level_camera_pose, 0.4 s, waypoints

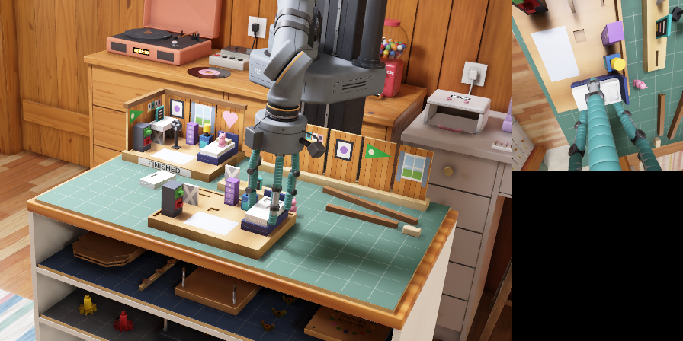R 74 611 1277, -2 100 4, -7 -4 100, 69. Base. Camera 681, 3 38 92, 100 -7 0
R519653569498600504493496600069 B500500500

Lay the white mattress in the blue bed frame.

R518654569500600500493500600064
